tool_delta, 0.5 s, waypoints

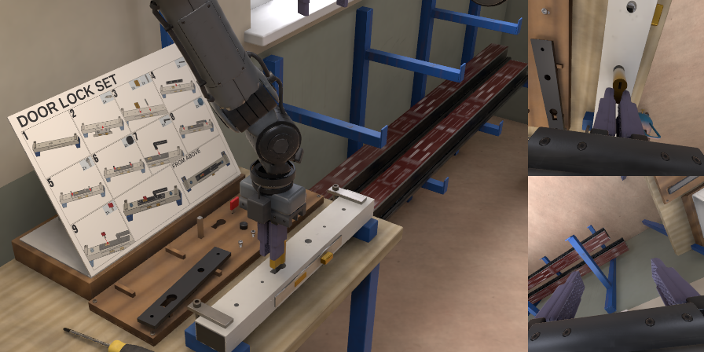R 124 494 1521, 0 100 0, -83 0 -55, 94. L 10 712 949, 0 100 0, 81 0 -59, 9. Base. Camera 1719, 0 52 86, 100 0 0

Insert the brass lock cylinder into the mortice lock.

L500500514500500500491 B500500500
